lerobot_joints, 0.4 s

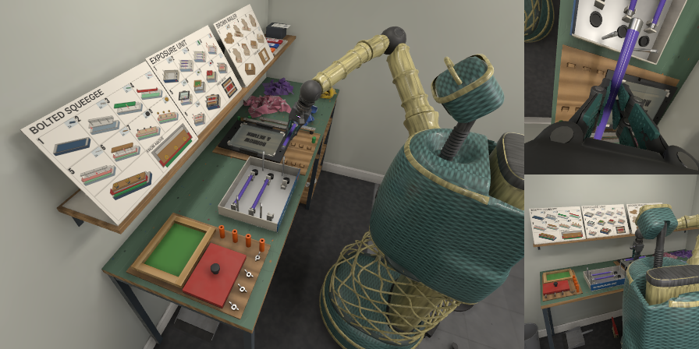R joints 138 39 57 122 -74 -66 -26, 641 -102 199, 28 4 -96, 95 15 29, 15. Torso joints 492. Camera 243 928 937, 34 -65 -68, -88 -48 2
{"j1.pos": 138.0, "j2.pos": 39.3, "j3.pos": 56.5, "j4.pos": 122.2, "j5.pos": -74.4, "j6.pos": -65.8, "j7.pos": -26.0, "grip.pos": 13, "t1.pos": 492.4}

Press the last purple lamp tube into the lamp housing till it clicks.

{"j1.pos": 135.3, "j2.pos": 28.4, "j3.pos": 61.2, "j4.pos": 118.3, "j5.pos": -65.7, "j6.pos": -66.6, "j7.pos": -21.6, "grip.pos": 0, "t1.pos": 492.2}
